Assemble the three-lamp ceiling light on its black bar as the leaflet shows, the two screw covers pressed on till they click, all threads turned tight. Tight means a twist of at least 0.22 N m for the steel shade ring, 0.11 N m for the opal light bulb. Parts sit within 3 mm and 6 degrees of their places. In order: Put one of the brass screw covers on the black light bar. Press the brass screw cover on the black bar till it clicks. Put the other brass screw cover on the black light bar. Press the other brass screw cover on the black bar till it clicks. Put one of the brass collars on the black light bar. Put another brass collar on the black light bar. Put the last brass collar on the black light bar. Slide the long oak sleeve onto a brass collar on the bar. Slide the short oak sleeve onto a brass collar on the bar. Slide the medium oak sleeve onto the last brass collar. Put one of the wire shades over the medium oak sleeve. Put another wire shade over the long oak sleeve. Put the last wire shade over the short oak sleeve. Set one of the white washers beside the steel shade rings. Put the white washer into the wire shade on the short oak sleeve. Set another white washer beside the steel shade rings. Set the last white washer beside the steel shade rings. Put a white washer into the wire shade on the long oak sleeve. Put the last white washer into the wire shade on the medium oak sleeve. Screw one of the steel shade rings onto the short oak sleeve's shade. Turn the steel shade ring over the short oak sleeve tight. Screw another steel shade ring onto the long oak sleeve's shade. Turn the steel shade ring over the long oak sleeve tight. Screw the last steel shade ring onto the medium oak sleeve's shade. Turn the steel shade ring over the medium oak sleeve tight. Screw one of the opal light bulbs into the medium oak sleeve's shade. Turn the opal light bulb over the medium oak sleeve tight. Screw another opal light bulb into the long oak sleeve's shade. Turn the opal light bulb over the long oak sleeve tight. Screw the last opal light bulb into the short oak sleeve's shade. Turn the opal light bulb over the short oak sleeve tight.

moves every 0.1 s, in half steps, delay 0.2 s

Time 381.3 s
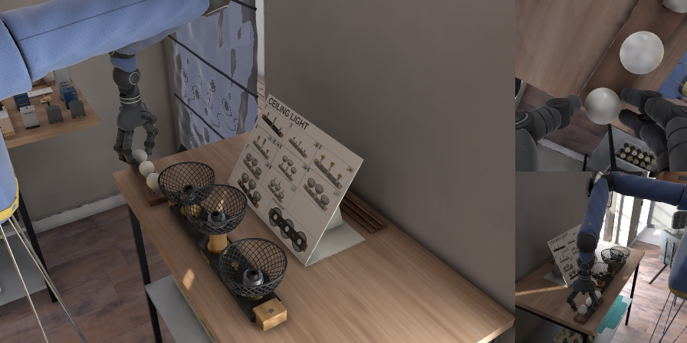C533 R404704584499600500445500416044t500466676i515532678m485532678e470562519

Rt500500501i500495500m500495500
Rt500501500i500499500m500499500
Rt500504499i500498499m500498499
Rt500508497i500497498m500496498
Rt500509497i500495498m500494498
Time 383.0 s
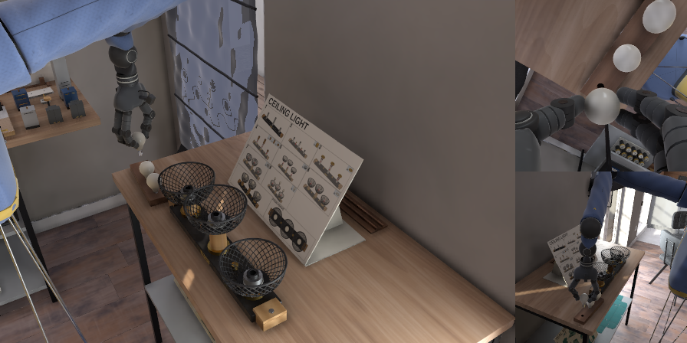C533 R408680579500600501465501406036t500470676i515528678m485528678e473541510

R557466422497412500500
R557470425498412501500e530444419
R554474425498414501500
R552474426499416498500
R554474427499418498500
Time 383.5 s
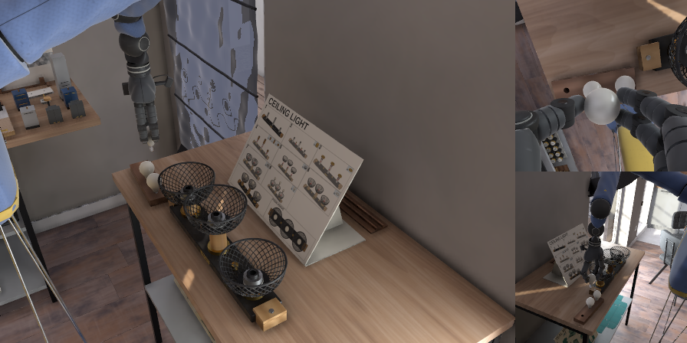C533 R423671560500600501539501408036t500470676i515528678m485528678e481523488

R552474429497418500500e519458418
R554476427497416500500e515458416
R552480429499418498500e516466415
R552486429499420498500e516474415
R546510437499426498500e519496433
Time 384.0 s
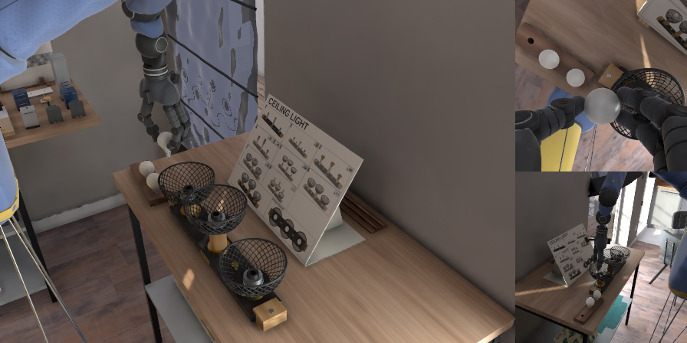C533 R439665537500600500596500472036t500470676i515528678m485528678e486512464

R539542445500434500500e523520453
R525556465497456500500e524536485
R511552485e518540506
R500534497e512530508
Re507512499
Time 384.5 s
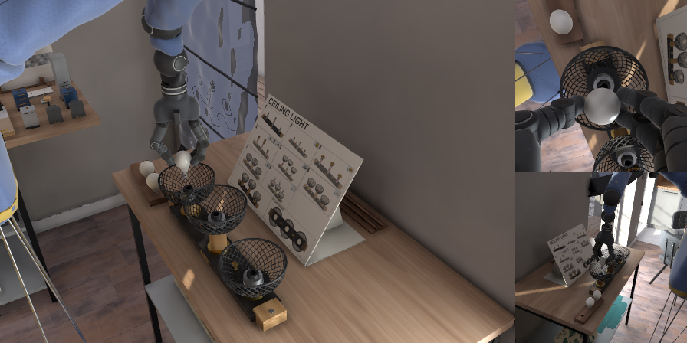C533 R449673524499600500598501520036t500470676i515528678m485528678e491516455

R494498500502500499500
hold
hold
R500502503
R498506504e510520496
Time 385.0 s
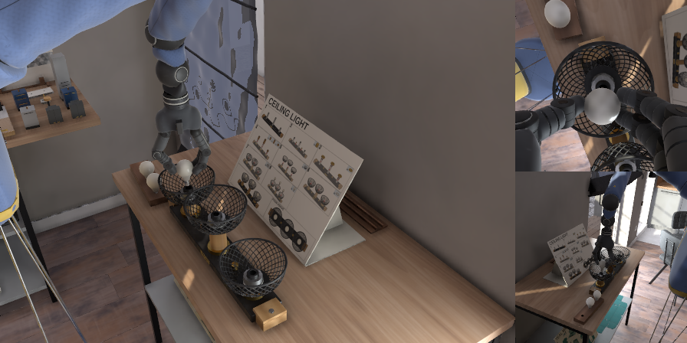C533 R449677524500600500598500520036t500470676i515528678m485528678e491518455

R497508503e515528493
R498508501e516532488
R497508500e516534488
R497508500e512526492
R497508503
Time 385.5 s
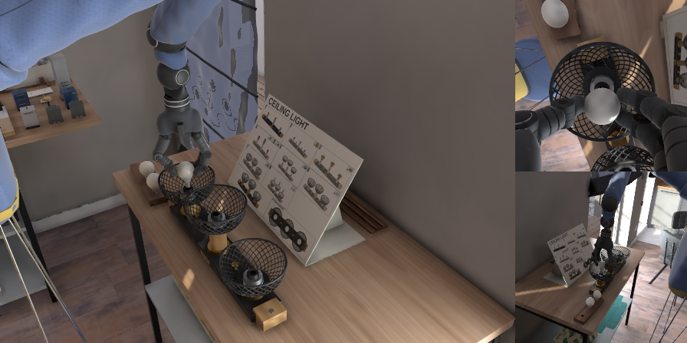C533 R449679525500600500598500520036t500470676i515528678m485528678e494524454

R497508503
R498508501
R497498500
hold
hold
